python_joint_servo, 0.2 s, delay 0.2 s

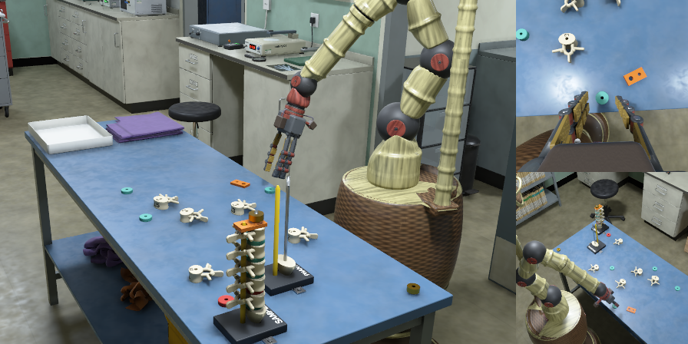R joints 33 -26 45 124 35 27 -77, 374 -132 77, 34 9 -93, 26 -97 0, 56. Torso joints 110. Base. Camera 923 1625 749, -25 -90 -35, -96 26 2
arm.servo_j([0.568, -0.461, 0.782, 2.170, 0.612, 0.476, -1.352])
arm.gripper.move(0.056)
torso.move(0.110)
base.move(0.000, 0.000, 0.000)

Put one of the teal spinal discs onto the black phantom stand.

arm.servo_j([0.553, -0.443, 0.861, 2.133, 0.683, 0.423, -1.417])
